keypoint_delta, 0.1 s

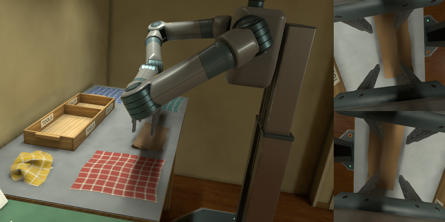R -31 549 1380, -1 100 1, -99 -1 13, 70. L -48 548 1251, -1 100 0, 99 1 -14, 70. Base. Camera 604, 3 34 94, 99 -10 0

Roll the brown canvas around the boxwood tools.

R497533501502499499502500499 L497533500502499501502501501 B500500500
